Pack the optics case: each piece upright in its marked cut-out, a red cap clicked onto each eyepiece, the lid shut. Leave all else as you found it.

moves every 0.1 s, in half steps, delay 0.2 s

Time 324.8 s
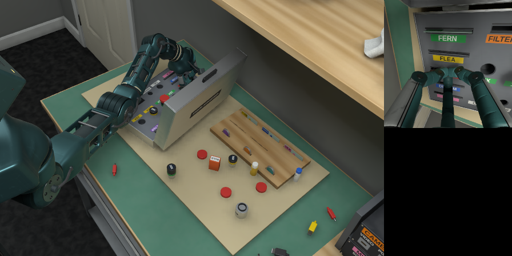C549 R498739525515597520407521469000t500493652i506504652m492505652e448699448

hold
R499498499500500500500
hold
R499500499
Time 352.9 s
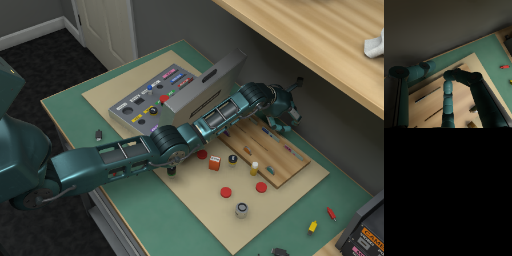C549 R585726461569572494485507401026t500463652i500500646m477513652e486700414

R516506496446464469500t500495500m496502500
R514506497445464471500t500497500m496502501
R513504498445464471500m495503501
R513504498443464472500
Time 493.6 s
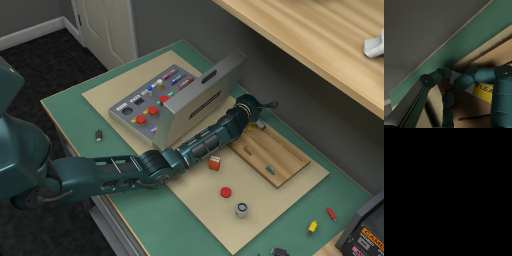C549 R557746493534573559463568437010t500500653i517510613m483510612e476721412

R500498492497500503500
R500500489497500503500
hold
hold
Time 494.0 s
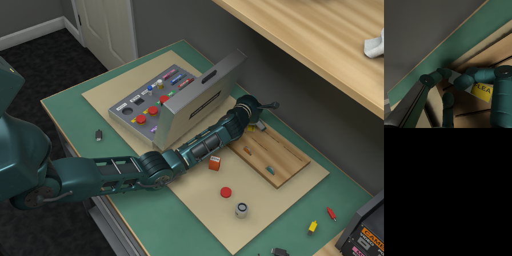C549 R557746491533575557462566435010t500500653i517510613m483510612e476722411

hold
R499500504
R499498507
R499498507
R499500507
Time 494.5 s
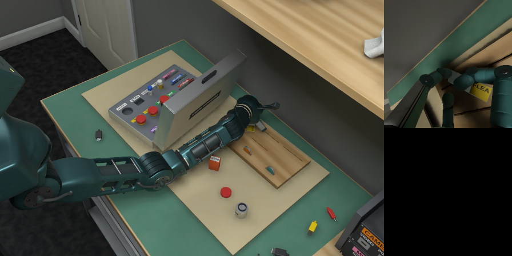C549 R557746491533575557462566435010t500500653i517510613m483510612e476721411

R500504506
R500504503
hold
hold
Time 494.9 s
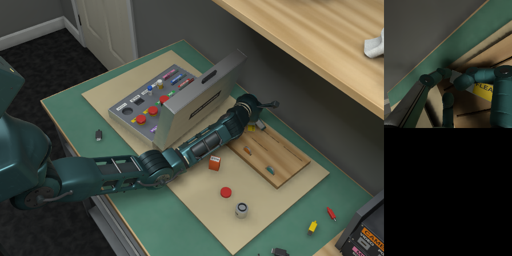C549 R557746492533575557462566435010t500500653i517510613m483510612e476721412

hold
R500502497499500501500
R500502494
R501502490496500501500
R503502489496500501500
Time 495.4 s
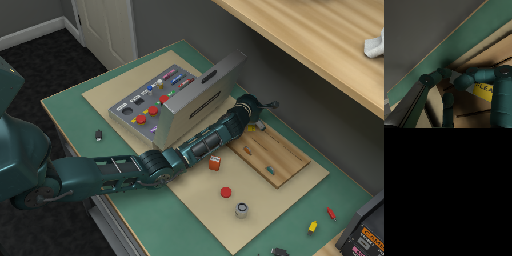C549 R557747492533576556462565435010t500499653i517510613m483510612e476721412

R503500486494500503500t500501499
R503500483494500503500
R501500482494500503500t500503498
R501500479494500503500t500505498
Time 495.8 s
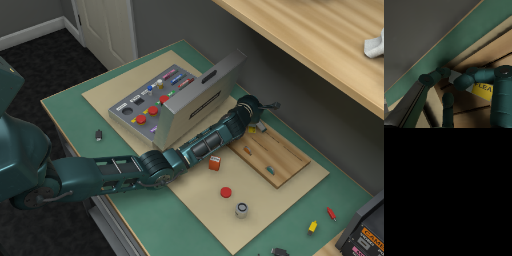C549 R557747489532578554461562432012t500497654i517510613m483510612e477721411

R500502480493500504500t500504498
R500502480493500504500t500504499
R497502483493500504500
R496504484494500503500
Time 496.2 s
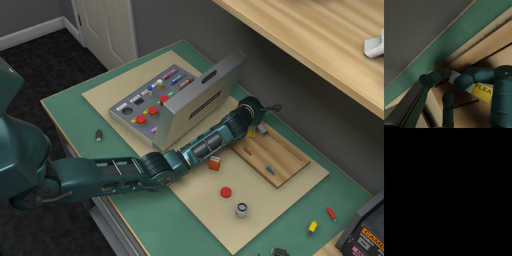C549 R557746485530581550459559430010t500499653i517510613m483510612e478721410

R496504487496500504500t500504498
R497504489496500504500
R497504492t500504497
hold
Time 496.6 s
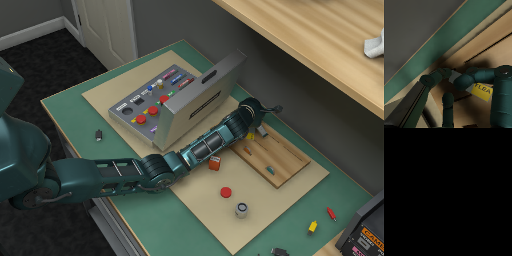C549 R557746482528583548458556428010t500499653i517510613m483510612e478722409

hold
hold
R497502497497500500500
R496502493
R491502489497500503500
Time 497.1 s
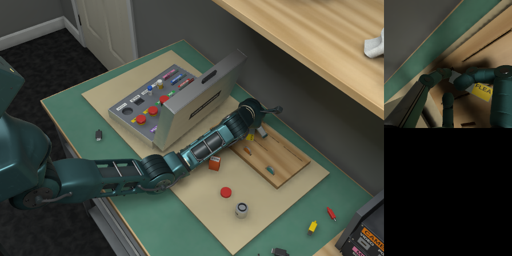C549 R556746482528584547458555428010t500499653i517510613m483510612e477722409

R487502485496500504500t500506497
R484502482494498503500t500506497
R484504482494498503500
R487504482
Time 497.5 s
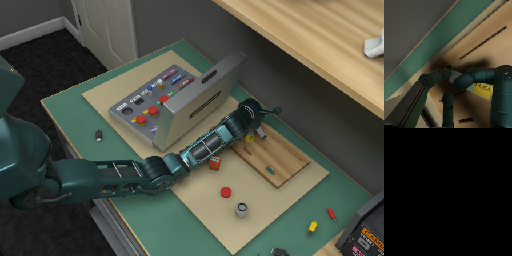C549 R555746479527585545457553427010t500501652i517510613m483510612e476724408

R487504485496500504500
R489504486
R489504489496500501500t500502499
R491504492496500501500
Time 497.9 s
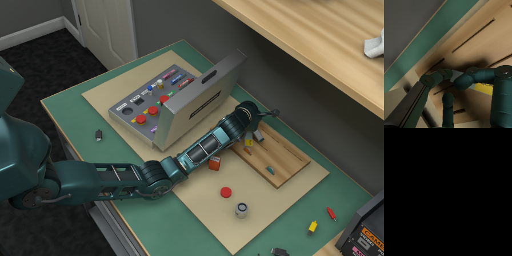C549 R552746476525587543456550425010t500502652i517510613m483510612e475726406

R493504496t500501499
hold
Rt500501500
hold
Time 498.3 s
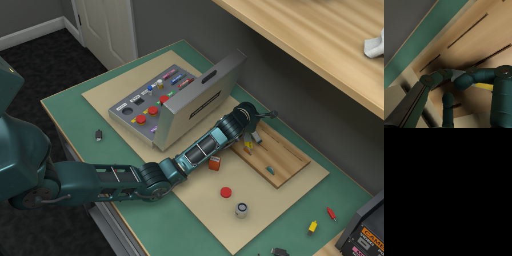C549 R551746474525587542456549424010t500501652i517510613m483510612e475727406

Rt500501500
R500502503
R500488506
R501470507499500501500
R506464503490498507500t500499500
R508472494479496513500
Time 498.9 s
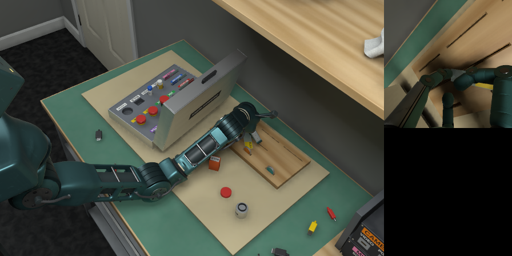C549 R551745474524588541456548424010t500502652i517510613m483510612e476726406

R511482486466496520500
R511486477459496524500
R508486472461496523500
R503488472466496520500
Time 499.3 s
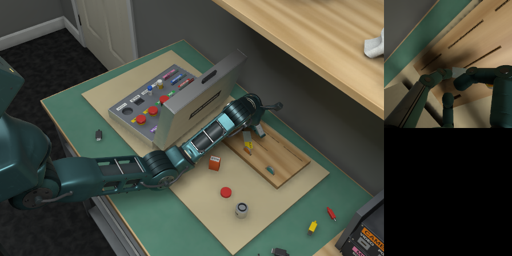C549 R552740472514596526454529416010t500501652i517510613m483510612e483709412

R497490477472498514500
R493492484477500509500
hold
R499500499494500500500
